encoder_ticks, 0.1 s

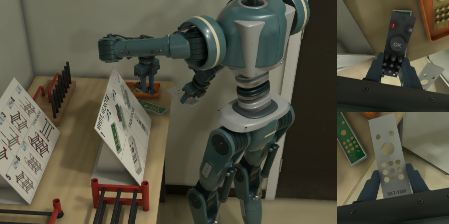R joints 41 11 -98 108 9 -94 96, 315 34 69, 51 2 -86, 5 -100 0, 51. L joints 78 41 -105 103 76 -70 77, 422 172 127, -1 0 -100, 21 -98 0, 35. Torso joints 482. Base. Camera -1093 1237 1272, 65 -51 -57, -61 -79 0
2514,2171,934,3272,2147,976,3144,51,2936,2519,854,3220,2910,1251,2927,35,482,0,0,2048

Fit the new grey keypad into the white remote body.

2514,2171,933,3272,2146,976,3144,41,2865,2466,848,3152,2856,1295,3022,32,482,0,0,2048
